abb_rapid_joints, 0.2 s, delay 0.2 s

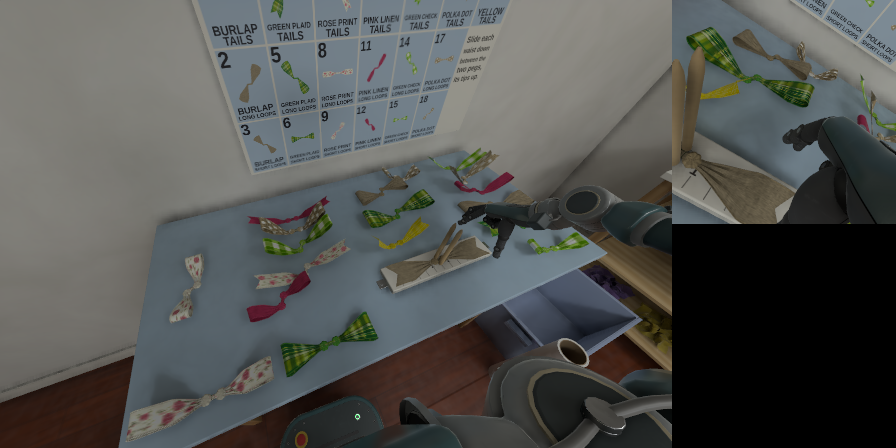R joints 65 109 -87 101 122 -35 -29, 374 -505 924, 1 16 -99, 100 9 3, 96, tips 15 -12 123, 24 106 124, 7 107 125, -10 40 66, -21 39 59. Torso joints 689. Base. Head -17 49. Camera 125 -28 1408, 63 -19 -75, -30 -96 0
MoveAbsJ [65.0,109.1,-86.7,101.3,121.9,-34.8,-28.7], vmax, fine, tool0;
g_MoveTo 96.0;
Set_thumb [14.7,-12.4,122.9];
Set_index [23.7,105.7,124.3];
Set_middle [6.5,106.5,124.9];
Set_ring [-9.7,40.4,66.1];
Set_little [-20.9,38.7,59.3];
Set_torso [689.2];
Set_base [0.0,0.0,0.0];
Set_head [-17.2,48.7];

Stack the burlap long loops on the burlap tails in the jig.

MoveAbsJ [64.9,109.1,-86.7,101.4,121.8,-34.8,-28.6], vmax, fine, tool0;
Set_thumb [14.8,-12.4,122.9];
Set_index [24.1,105.4,124.1];
Set_middle [6.8,106.6,124.8];
Set_ring [-9.7,40.5,66.2];
Set_little [-20.6,38.6,59.2];
Set_base [4.8,-77.2,0.0];
